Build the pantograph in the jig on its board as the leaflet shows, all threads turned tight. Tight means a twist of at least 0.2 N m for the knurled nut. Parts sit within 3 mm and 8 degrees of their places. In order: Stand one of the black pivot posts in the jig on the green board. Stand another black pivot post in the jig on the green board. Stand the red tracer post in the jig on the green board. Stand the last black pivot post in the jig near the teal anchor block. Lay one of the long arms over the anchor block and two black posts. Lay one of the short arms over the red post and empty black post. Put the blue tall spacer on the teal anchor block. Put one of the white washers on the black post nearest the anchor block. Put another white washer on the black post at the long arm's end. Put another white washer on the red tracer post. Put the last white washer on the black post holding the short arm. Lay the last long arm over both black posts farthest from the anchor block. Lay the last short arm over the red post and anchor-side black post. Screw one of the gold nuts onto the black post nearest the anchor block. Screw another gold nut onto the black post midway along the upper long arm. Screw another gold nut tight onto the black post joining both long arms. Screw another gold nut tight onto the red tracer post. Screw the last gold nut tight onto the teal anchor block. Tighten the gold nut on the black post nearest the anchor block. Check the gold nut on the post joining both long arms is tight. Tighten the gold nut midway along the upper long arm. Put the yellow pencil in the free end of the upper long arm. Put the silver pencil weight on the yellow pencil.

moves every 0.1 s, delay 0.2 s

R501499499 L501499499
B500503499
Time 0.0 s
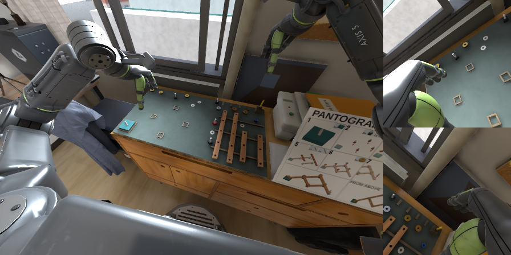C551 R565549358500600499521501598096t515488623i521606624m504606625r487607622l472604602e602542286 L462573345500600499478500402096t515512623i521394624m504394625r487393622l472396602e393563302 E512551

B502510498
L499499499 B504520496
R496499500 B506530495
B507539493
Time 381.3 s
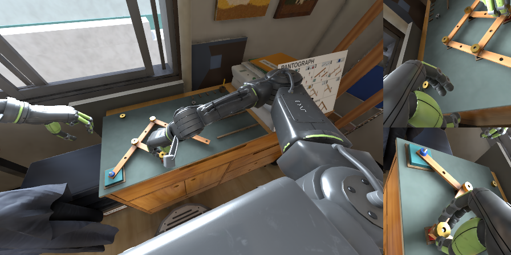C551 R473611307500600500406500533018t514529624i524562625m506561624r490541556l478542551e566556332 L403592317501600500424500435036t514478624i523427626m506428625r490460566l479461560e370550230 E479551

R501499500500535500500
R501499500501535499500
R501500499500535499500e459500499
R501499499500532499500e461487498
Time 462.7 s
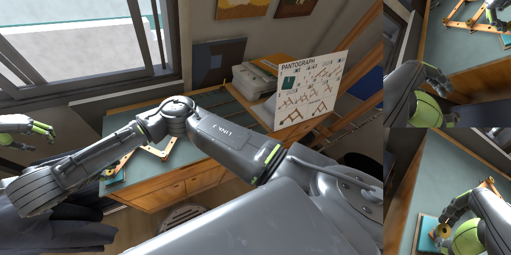C551 R430610291500600500495500600023t515526625i524563625m506564625r490543556l478541551e494561309 L376592307500600500424500435033t515477624i523429626m506430625r490460566l479461559e370547220 E479551

R502499499499448500500t500499500r500498507l501498506e534497529
R502498499500445500500t500501500l500499504
R501499499500445500500r500499503l500500503
R501499498500446500500r500500502l500500502
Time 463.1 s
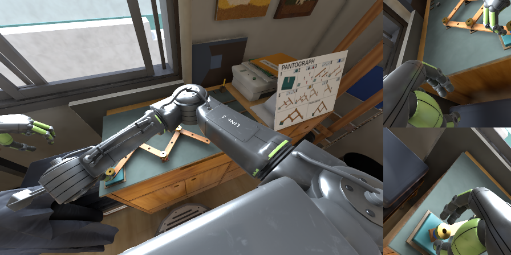C551 R430610290501600500444500583034t515522624i524570625m506571625r490540560l478540554e504558318 L376592307500600500424500435033t515477624i523429626m506430625r490460566l479461559e370547220 E479551

R501499498499450500500r500500502
R501499499499454500500r500500502
R501498500499457501500l501500501
R501498500499459501500r500500501
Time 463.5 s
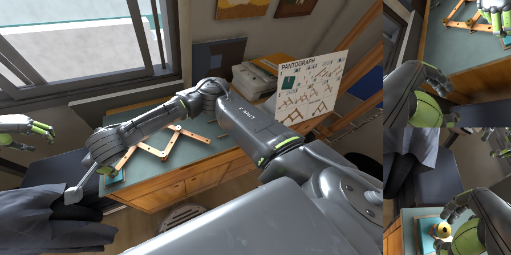C551 R430611290501600501402501518033t515523624i524571625m506571625r490540564l478540558e518558327 L376591307500600500424500435033t515477624i523429626m506430625r490460566l479461559e369547220 E479551

R501498500500460500500
R501499499500460500500
R501500499500460500500
R501500499500457500500e476508487
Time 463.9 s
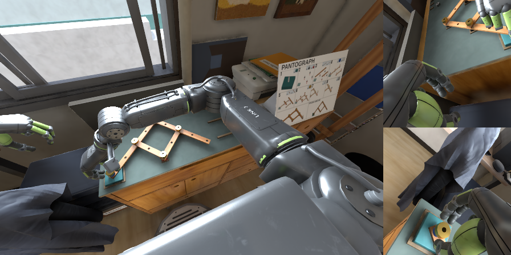C551 R430610290501600501410501457033t515523624i524571625m506571625r490540566l479540559e521558328 L376592307500600500424500435033t515477624i523429626m506430625r490460566l479461559e369547220 E479551

R502499499500453500500
R501498499500450500500
R502499499500448500500
R502499499500456500500
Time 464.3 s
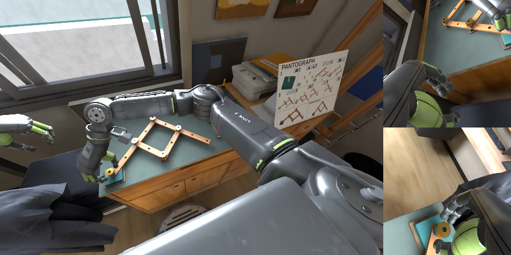C551 R430610290501600501454501411033t515523624i524571625m506571625r490540566l479540559e512563322 L376592306500600500424500435033t515477624i523429626m506430625r490460566l479461559e369546220 E479551

R502498499500477500500
hold
hold
hold
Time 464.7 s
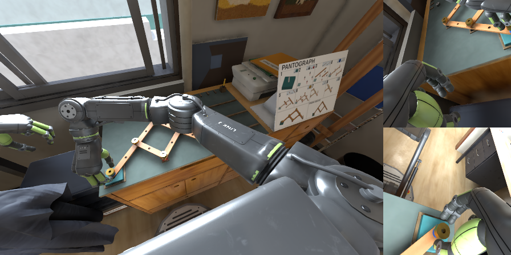C551 R430610290500600500511499401033t515523624i524571625m506571625r490540566l479540559e498562312 L376592307501600500424500435033t515477624i523429626m506430625r490460566l479461559e370546220 E479551

R501500500t500505500i500496500m500495500e499495499
R501501499501501500500e499498499
Rt500505500i500496500m500495500
R501499500500501500500t500502500i500496500m500495500
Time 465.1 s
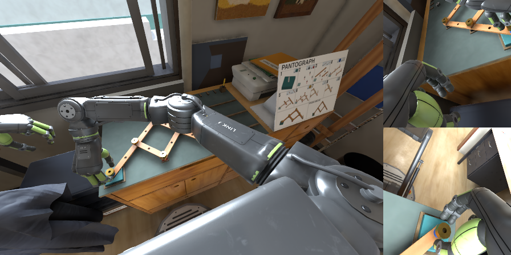C551 R430610290500600500512500401031t515524625i524570625m506570625r490540566l479540559e497561312 L376591307500600500424500435033t515477624i523429626m506430625r490460566l479461559e369546220 E479551

R501499500500502500500t500500499i500496500m500495500
Rt500499500i500496500m500497500
R502499499500501501500i500495500m500500499
R502499500500502501500i500495500
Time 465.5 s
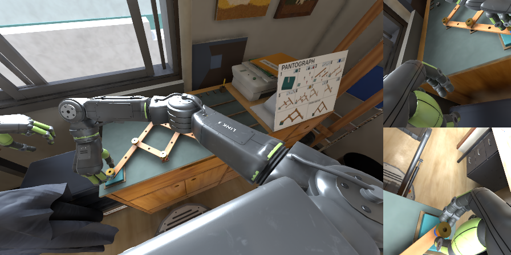C551 R430611290500600501510501400023t515527625i524564625m506564626r490540566l479540559e498562312 L376592307500600500424500435033t515477624i523429626m506430625r490460566l479461559e369547220 E479551

R502499500500508500500t500507498i499498499m500495498r500500499
R501499500500515500500t501515496i498495497m500491497r500500497l500500498
R501499500500522500500t502519495i498493497m500490497e517501514
R501499500500529501500t501513497i499494498m499492497r500500497l501500497
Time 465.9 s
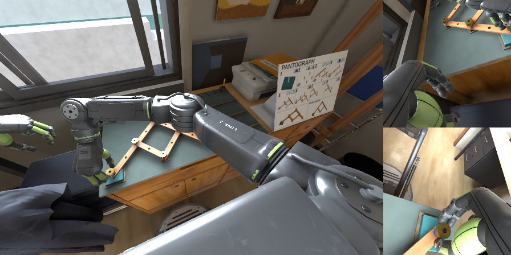C551 R430611290500600501504501400022t515526624i524562626m506563625r490540566l479540559e499562314 L376592307500600500424500435033t515477624i523429626m506430625r490460566l479461559e370547220 E479551

R501499500500532501500t501514496i499493498m499491497r500500497
R501499499500533501500t501515495m499490496l501501498
R501499499500533500500t502517495i499491498m500489496r500500497l500500498e523494514
R500499500500532500500l500500498
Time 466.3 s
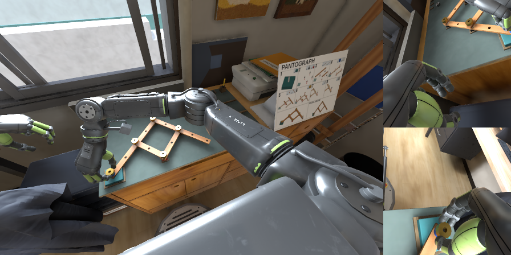C551 R430611290500600501465501406019t515529624i524562625m506563625r490540562l479540556e509563321 L376591307500600500424500435033t515477624i523429626m506430625r490460566l479461559e369547220 E479551

R501499500500532501500t501516496i499493498m500490496r500501497l500500498
R501499500500532501500t501512497i499495498m499492497r500501497l500501498
R501499500499533500500t501513497l500501498e510480506
R501499500499533500500t501515496i498494498m499491496r500501498
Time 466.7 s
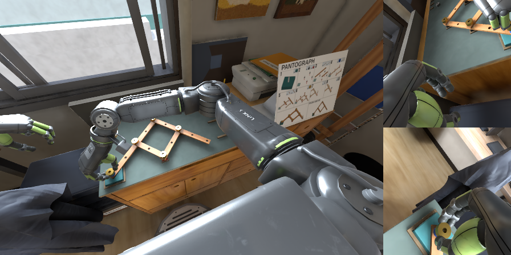C551 R430611290500600501425501434018t515528624i524561625m507562625r490540559l479540554e519560327 L376592307500600500424500435033t515477624i523429626m506430625r490460566l479461559e369547220 E479551

R501499500500533500500t501512497i499496499m500492497l500501499
R501499500500533500500r500501499l500501499
R501499500500533501500r499502499
R501499500500533501500
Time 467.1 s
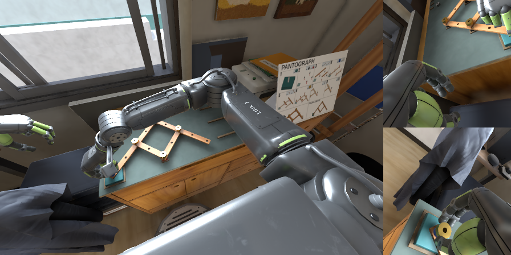C551 R430611290500600500403500477019t515528624i524561625m506562625r490541557l478541552e521552328 L376592307500600500424500435033t515477624i523429626m506430625r490460566l479461559e369547220 E479551

R501499500500533500500
R501499500500533500500e483520491
R501499500500533501500e481531488
R501499500500533501500
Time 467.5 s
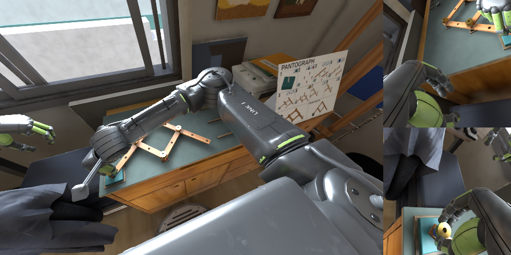C551 R430611290500600500403500526019t515528624i524561625m507562625r490543556l478542551e517552326 L376592307500600500424500435033t515477624i523429626m506430625r490460566l479461559e369547220 E479551

R501499500500533500500t501514496i499495498m499491496
R501499500500533500500t501513496
R502499500500532500500t501512497i499496499
R502499500500532500500e477500482
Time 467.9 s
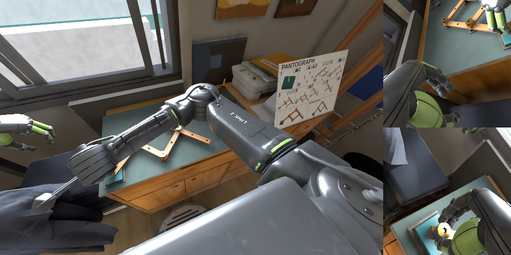C551 R430611290500600500427500569019t515528624i524561625m507562625r490543556l478542551e508561321 L376591307500600500424500435033t515477624i523429626m506430625r490460566l479461559e369546220 E479551

R502499500500532500500
R502499500500530500500
R502499499500519500500
hold
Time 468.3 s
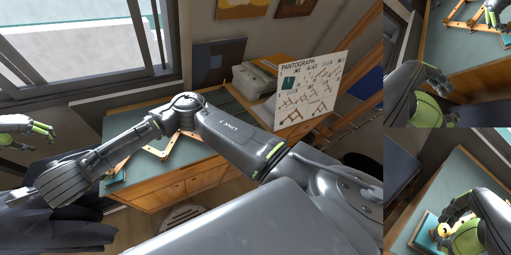C551 R430611290500600500468500595019t515528624i524561625m506562625r490543556l478542551e499563313 L376592307500600500424500435033t515477624i523429626m506430625r490460566l479461559e370547220 E479551

hold
R502498500500498500500t501509498i499497499m499494498
R501498500500497500500t500503499i500499499m500498499
R501498500500497500500t500499500i500501500m500501500
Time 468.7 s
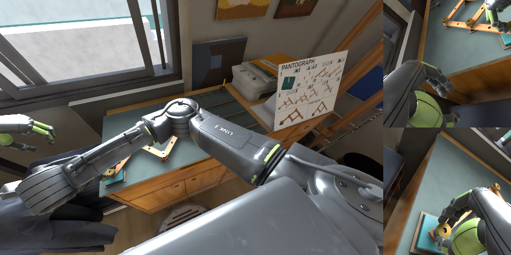C551 R430611290500600500484500599019t515528624i524561625m506562625r490543556l478542551e496564310 L376592307500600500424500435033t515477624i523429626m506430625r490460566l479461559e370547220 E479551

R502498500501493500500t500497500i500503500m500503500
R501498499501476500500t500495500i500505500m500505500
R501499499500458500500t499495500i500508500m500507500r500498504l501498503e526487525
R502499500500449500500t499498500r500499504l500499503
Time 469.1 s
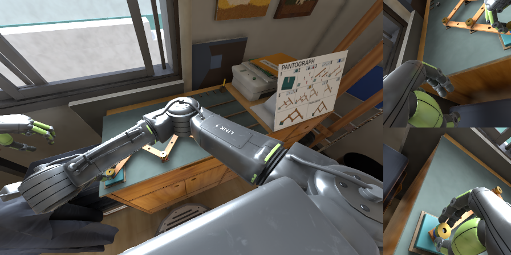C551 R430611290500600500478500598023t516526624i524563625m506564625r490543556l478542551e497564312 L376592307500600500424500435033t515477624i523429626m506430625r490460566l479461559e370547220 E479551

R502498499500448499500t500501500r500498507l501498505e538505525
R501498499500447499500i500501500l500499503
R500500499499448500500r500500504l500500502
R501499499499451501500r500500502l500500502
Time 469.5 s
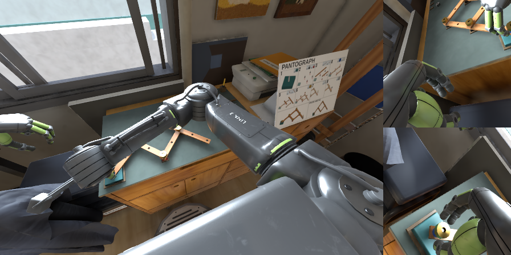C551 R430610290501600501420500560033t515522624i524570625m506570625r490541560l478540554e511561322 L376591307500600500424500435033t515477624i523429626m506430625r490460566l479461559e369546220 E479551

R501498499499455501500r500500502
R501498499500458500500
R501498500500460500500r500500502l501500501
R501499500500460500500l501500501
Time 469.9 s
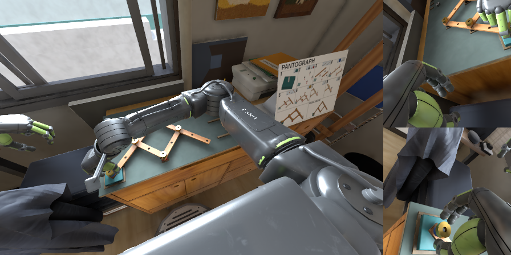C551 R430611290501600501400501491032t515523624i524571625m506570625r490541564l478540557e521561328 L376592307500600500424500435033t515477624i523429626m506430625r490460566l479461559e369547220 E479551

R501500499499459500500e485509492
R501499499500457500500l500500501
R501499499500453500500l500499501
R502499499500451500500e464498479
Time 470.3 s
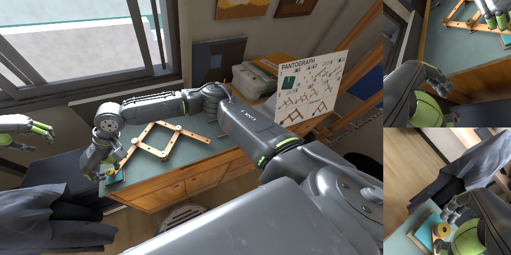C551 R430611290501600501423501436032t515523624i524571625m506570625r490541566l479540559e519563326 L376592307500600500424500435033t515477624i523429626m506430625r490460566l479461559e369547220 E479551

R502498499500467501500
R501498499500488501500
R502499500500498500500
hold
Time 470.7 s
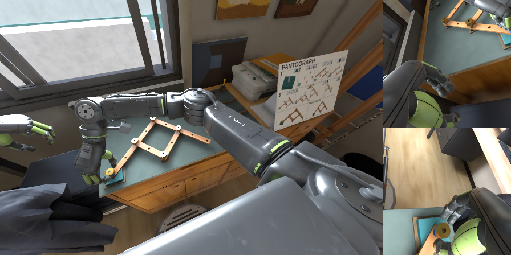C551 R430610290500600500475500403032t515523624i524571625m506570625r490541566l478539560e507563319 L376592306501600500424500435033t515477624i523429626m506430625r490460566l479461559e370547220 E479551

Rt500504500i500496500m500495500
Rt500505500
R501500499500501500500i500495500m500495500
R502500499500502500500t500504500i500495500m500495500
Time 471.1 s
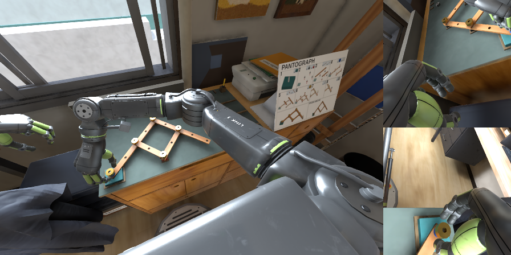C551 R430610290500600500477500403031t515524624i524570625m506570625r490541566l478539560e506563319 L376591307500600500424500435033t515477624i523429626m506430625r490460566l479461559e369546220 E479551

Rt500499500i500495500m500495500
R502499500500501500500i500495500m500497500
Rt500501500i499500500
R501499500500501500500t501509498i499497499m500496498r500500499l501500499
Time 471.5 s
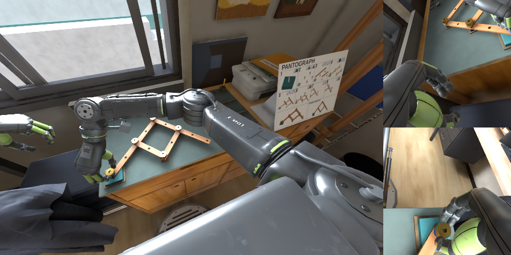C551 R430611290500600500475500403022t515527625i524564625m506564626r490541566l478539560e507563319 L376591307500600500424500435033t515477624i523429626m506430625r490460566l479461559e369546220 E479551

R501499500500502500500t502517496i498494498m500492497r500500497l501500497
R502499500500507500500t502521494i499490497m499490496
R502499499500514500500t501514496i499493498m499492497r500500497
R501499499501522501500r500500497l501501497e517496511
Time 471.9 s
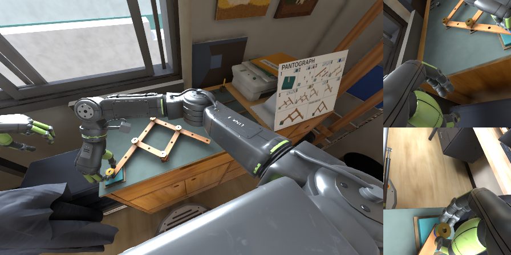C551 R430611290500600500473500404020t515528624i524563625m506563626r490541565l479539558e507563320 L376591307500600500424500435033t515477624i523429626m506430625r490460566l479461559e369546220 E479551

R501499499501529501500m500493497
R501499500500532500500r500500497
R501499500499533500500t502514496r500500497l500500498
R501499500500533501500t502516495i499492497m500491496l500500498
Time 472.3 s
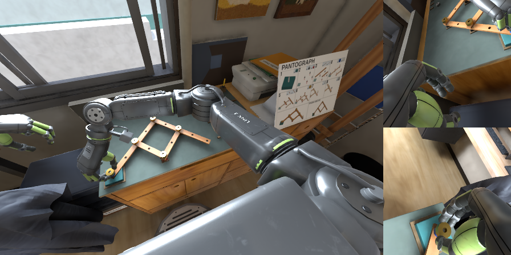C551 R430611290500600501445501417019t514529624i524563625m506563625r490540562l479540555e514562324 L376592307500600500424500435033t515477624i523429626m506430625r490460566l479461559e369547220 E479551

R501499500500533501500t502513497i499493498m500493497r500501497l500500498e509479506
R501499500500533500500l500501498
R501498500500533500500r500501498
R501499500500533500500r500501498
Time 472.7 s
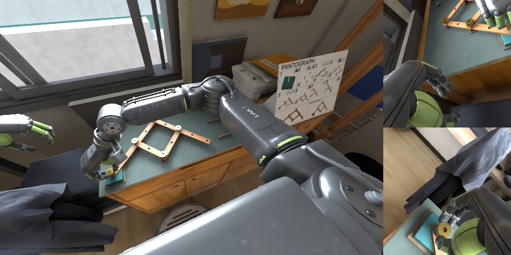C551 R430611290500600501412500452018t515529624i524562625m506563625r490540559l479540553e521556328 L376592307500600500424500435033t515477624i523429626m506430625r490460566l479461559e369547220 E479551

R501499500500534501500
R501499500500534501500r500501499l500501500
R501499500500533500500
R501499500500533500500e484518492
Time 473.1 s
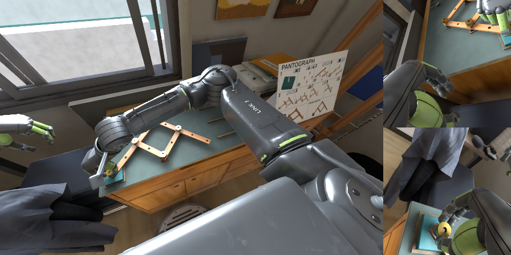C551 R430611290500600501400500500019t515529624i524563625m506563625r490542556l479541551e520551328 L376592307500600500424500435033t515477624i523429626m506430625r490460566l479461559e369547220 E479551

R501499500500534501500e481533488
R501498500500533501500t501514496r499501500
R501499500500533500500t501516495i498492497m500492497
R501499500500533500500t501513496i498493497m500494497
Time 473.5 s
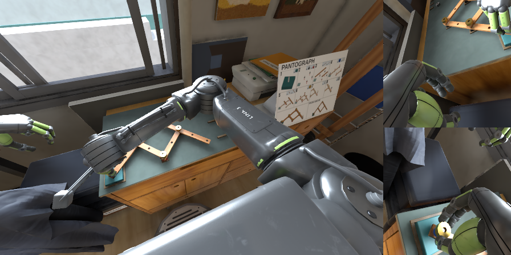C551 R430611290500600500412500548019t515529624i524563625m506562625r490542556l478542551e514558324 L376592307500600500424500435033t515477624i523429626m506430625r490460566l479461559e369547220 E479551

R501499500500533500500t501514496
R501499500500533500500t502513496i499493498m500494498e476501481
R502498500500533500500
R502498500501533500500e477501479
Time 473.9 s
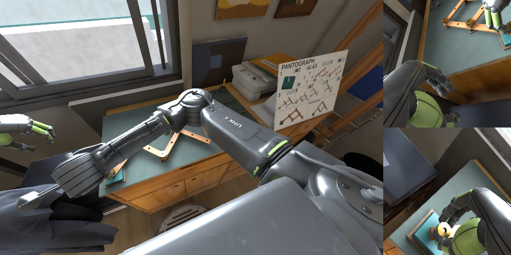C551 R430611290500600500446500584019t514529624i524562625m506562625r490543556l478542551e504563317 L376591307500600500424500435033t515477624i523429626m506430625r490460566l479461559e369546220 E479551

R502499500501531500500e478494480
R502499500500520500500
R502499500500507500500
hold
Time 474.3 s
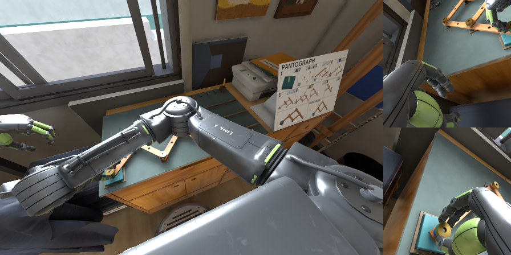C551 R430611290500600500492500600019t514529624i524562625m506562625r490543556l478542551e494562309 L376592307500600500424500435033t515477624i523429626m506430625r490460566l479461559e370546220 E479551

hold
R501498500500499500500t501512497i498494498m500495498
R501498500500497500500t500505499i499498499m500498499
R501498500500496500500t500499500i500501500m500501500
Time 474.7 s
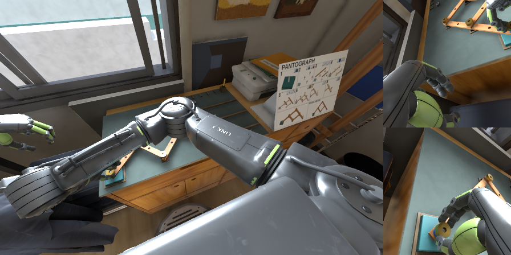C551 R430611290500600500499500600019t515529624i524562625m506562625r490543556l478542551e493562308 L376591307500600500424500435033t515477624i523429626m506430625r490460566l479461559e370546220 E479551

R501498500500493500500t500497500i501503500m500503500
R501498500500476500500t500496500i501505500m500505500e512489514
R501499499500457500500t500495500i500506500m500508500r500500503l500500502
R502499499500448500500t500497500r500500504l500499503e535501529
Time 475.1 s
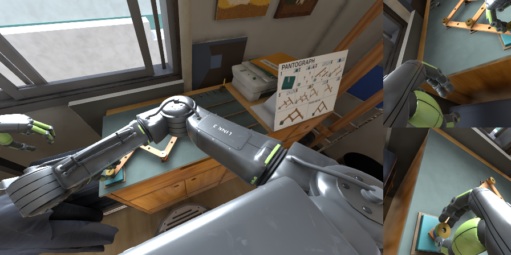C551 R430611291501600500492500600023t515526624i524564625m506564625r490543556l478542551e494561309 L376591307500600500424500435033t515477624i523429626m506430625r490460566l479461559e370546220 E479551

R502499499500446500500t500499500m500503500r500498504l501497504
R501499499499446500500i499501500r501496505l501498505
R501499498499447500500r501497504l500500503
R501498498500450500500l500500503
